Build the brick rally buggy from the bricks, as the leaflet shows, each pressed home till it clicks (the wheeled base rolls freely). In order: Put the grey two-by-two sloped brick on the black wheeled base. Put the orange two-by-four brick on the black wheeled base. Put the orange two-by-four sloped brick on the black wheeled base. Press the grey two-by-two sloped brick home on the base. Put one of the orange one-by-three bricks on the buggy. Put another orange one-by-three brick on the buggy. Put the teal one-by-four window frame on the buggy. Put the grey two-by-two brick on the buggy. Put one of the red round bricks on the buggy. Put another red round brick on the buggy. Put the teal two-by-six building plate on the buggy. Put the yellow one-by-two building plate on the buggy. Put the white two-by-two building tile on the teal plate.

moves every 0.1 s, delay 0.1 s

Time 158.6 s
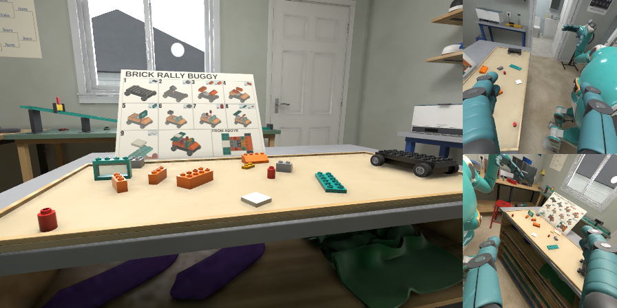C511 R570462261427523564551458574126t500425646i512574647m488574647e625520211 L445456291594533510515487402126t500575645i512426647m488426647e378510273 E513511

hold
R500497500e501496493 L500497500
R500491499e503488482 L500491499e504493505
R500484499501500500500e503478476 L500483498501500500500e507487507
R500477499e503471477 L500477499e507480507
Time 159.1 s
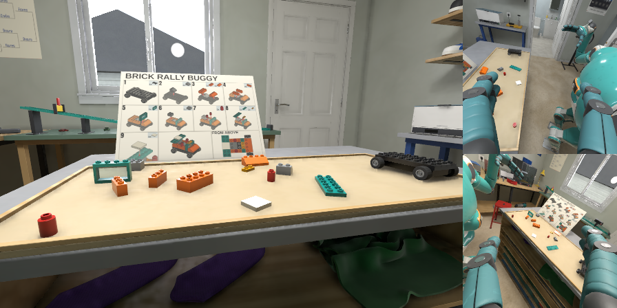C511 R570461261427523564552457574126t500425646i512574647m488574647e625520207 L445456290594533511515488402126t500575645i512426647m488426647e378511273 E513511

R499472499501500500500e504466481 L500472499501500500500e505474506
R499472499e503467484 L500472499e504474504
R500477499e499474487 L499477499e505479500
R500478499e498475488 L499479499e506480499
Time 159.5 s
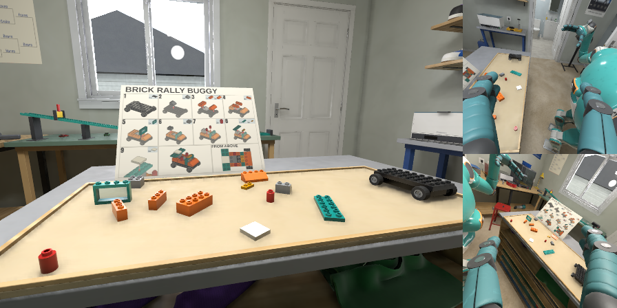C511 R570460259427522564551456574126t500425646i512574647m488574647e627517197 L444454288594532511515489402126t500575645i512426647m488426647e380511275 E513511

R500477499501500500500e498475488 L500478499e506479498
R500479499e498476488 L500479499500500500500e505480496
R500481500e498476488 L500480500e505481495
R500482501e498476487 L501482501e506482494
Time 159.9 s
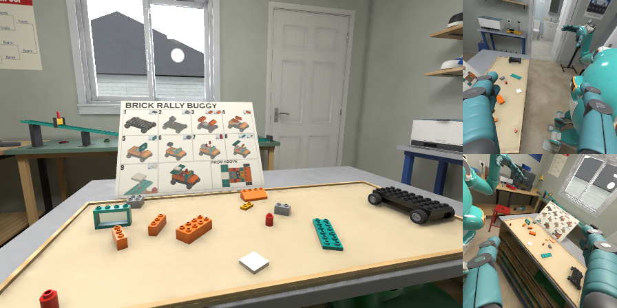C511 R569463257426522564551455574126t500425646i512574647m488574647e625516189 L444457286594532511515489402126t500575645i512426647m488426647e383513272 E513511

R501486502499501500500e496478486 L501486502e507485491
R501493503498501500500e495483485 L501493503498500500500e507491489
R501501503498500500500e497491489 L501501504498500501500
R501503502
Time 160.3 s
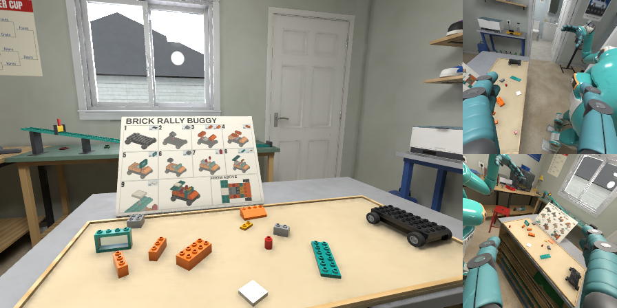C511 R569469257427523564551457574126t500425646i512574647m488574647e624520184 L444463286594532510515488402126t500575645i512426647m488426647e385519268 E513511

hold
L499497499
R499498499500500500500
E499504
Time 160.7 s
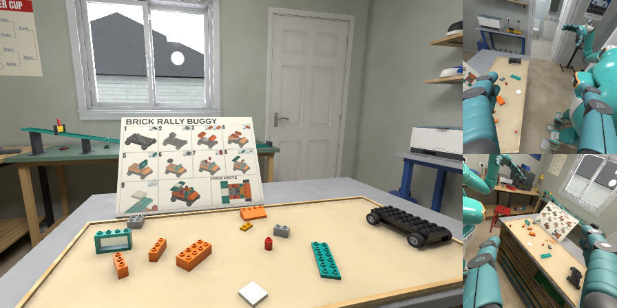C511 R569470257427523564551457575126t500425646i512574647m488574647e624519183 L444464287594533510515487402126t500575645i512426647m488426647e385519268 E513511

E492524
E483553
E475579
E473588
